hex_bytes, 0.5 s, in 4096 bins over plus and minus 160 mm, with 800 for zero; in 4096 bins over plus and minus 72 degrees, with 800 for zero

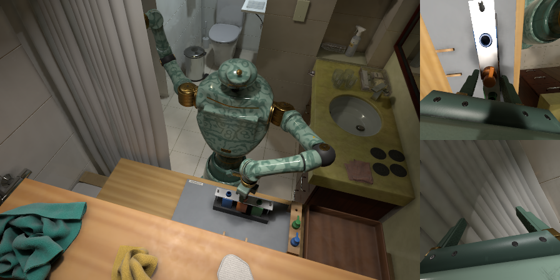R -401 539 1093, -70 -14 -70, -70 35 63, 110. L 177 1045 559, 0 100 0, 57 0 82, 48. Base. Camera 1213, 1 76 65, 100 -2 0

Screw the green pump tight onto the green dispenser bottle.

8008008008008008000005CD84061D7FE7F9562902800800800
